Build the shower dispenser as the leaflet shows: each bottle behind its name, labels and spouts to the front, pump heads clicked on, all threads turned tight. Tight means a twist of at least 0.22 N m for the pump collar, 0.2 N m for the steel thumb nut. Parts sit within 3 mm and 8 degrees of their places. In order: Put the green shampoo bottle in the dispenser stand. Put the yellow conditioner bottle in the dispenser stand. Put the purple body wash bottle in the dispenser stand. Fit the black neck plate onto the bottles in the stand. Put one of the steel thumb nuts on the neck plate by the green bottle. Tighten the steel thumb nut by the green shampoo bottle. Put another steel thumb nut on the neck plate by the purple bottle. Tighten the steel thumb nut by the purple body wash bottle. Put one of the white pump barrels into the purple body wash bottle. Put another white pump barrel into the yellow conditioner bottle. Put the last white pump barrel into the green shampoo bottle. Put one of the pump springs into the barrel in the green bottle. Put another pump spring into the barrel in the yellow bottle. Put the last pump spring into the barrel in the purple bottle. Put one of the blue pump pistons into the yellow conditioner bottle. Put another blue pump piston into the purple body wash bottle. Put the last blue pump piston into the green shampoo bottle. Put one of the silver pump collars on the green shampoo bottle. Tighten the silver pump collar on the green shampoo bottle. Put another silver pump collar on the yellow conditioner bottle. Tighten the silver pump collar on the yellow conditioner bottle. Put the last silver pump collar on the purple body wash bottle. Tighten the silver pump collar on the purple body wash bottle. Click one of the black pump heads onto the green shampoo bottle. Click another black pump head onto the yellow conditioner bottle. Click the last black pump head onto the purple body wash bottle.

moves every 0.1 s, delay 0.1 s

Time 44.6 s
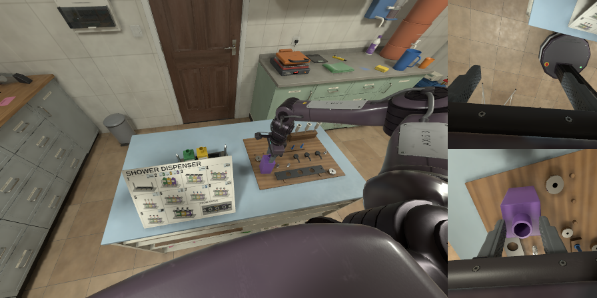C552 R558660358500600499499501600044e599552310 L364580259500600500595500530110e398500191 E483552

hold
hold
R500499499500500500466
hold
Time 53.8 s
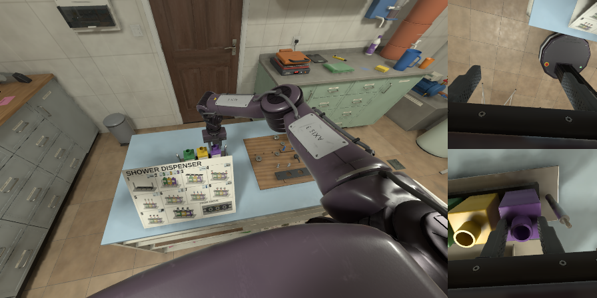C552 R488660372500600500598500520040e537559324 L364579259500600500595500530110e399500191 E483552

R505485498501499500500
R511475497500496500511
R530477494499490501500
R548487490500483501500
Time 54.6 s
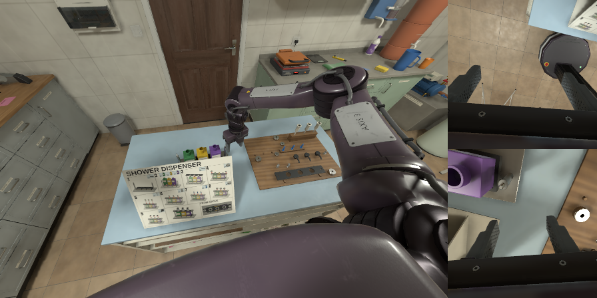C552 R516654368500600500584500554064e564549325 L364580259500600500595500530110e398501191 E483552

R557517489500479500500e542506487
R557516489500479500500e543514484
R558516488500478499500e540512483
R558517489500478500500e535510482
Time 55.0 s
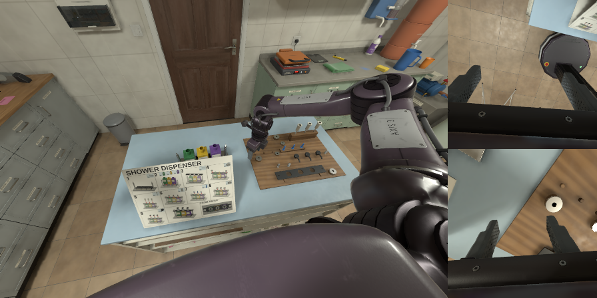C552 R541660363500600500562500578064e584550319 L364579259500600500595500530110e399500191 E483552

R558518489500479500500e532511480
R558516489500479500500e530511477
R557516489500478500500e526509478
R557516489500478500500e522509480
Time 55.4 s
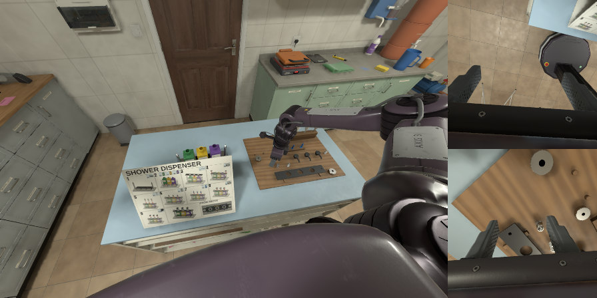C552 R566668359499600500534500594064e600555310 L364579259500600500595500530110e398500191 E483552

R557516489500479500500e519508480
R557516489501479500500e516506483
R553515490501480500500e512506486
R548514490500482499500e508506488
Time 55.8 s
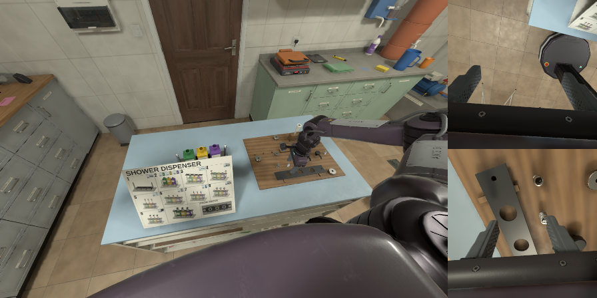C552 R594677354499600500498500600064e610559299 L364579259500600500595500530110e398500192 E483552

R535511492500486499500
R522507495501491500500
R511503498501496500500
hold
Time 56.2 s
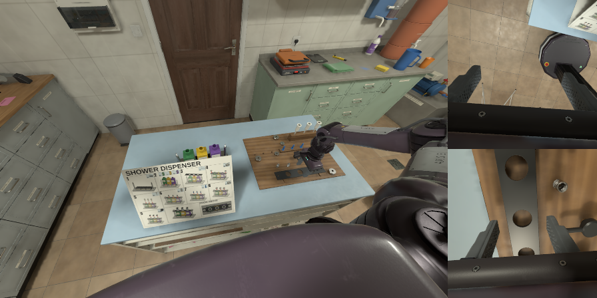C552 R606680352500600500483500599064e612560296 L363579259500600500595500530110e398500192 E483552

hold
hold
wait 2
R499499498
R497499498
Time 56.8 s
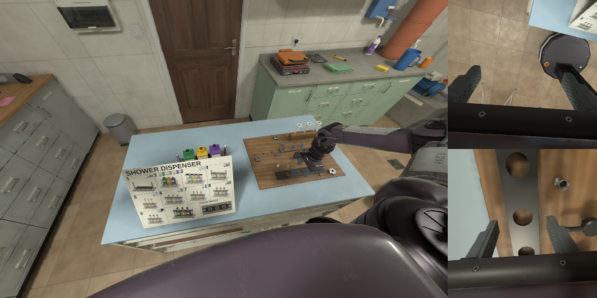C552 R606680352500600500483500599064e612560296 L364579259500600500595500530110e398500192 E483552

hold
hold
hold
R500506500
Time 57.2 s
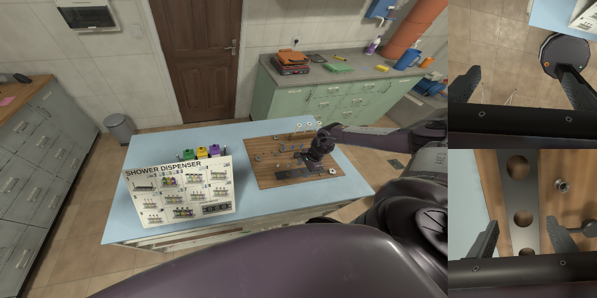C552 R605680352500600500483500599064e612560296 L364579259500600500595500530110e398500192 E483552

R500513501500499500500
R500514501
R500511499500500500460
R501505499500501500460
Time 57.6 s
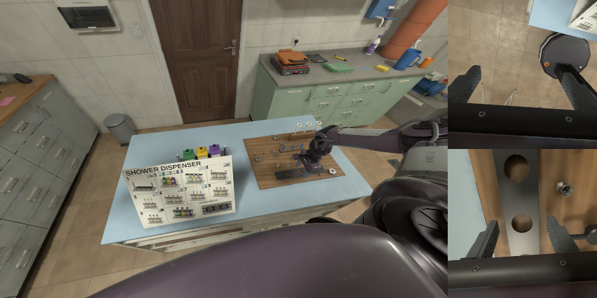C552 R605686352500600500482500598064e609563299 L364579259500600500595500530110e398500192 E483552

R500501499500501500460
hold
R500499499500500500460
R500499499500500500490
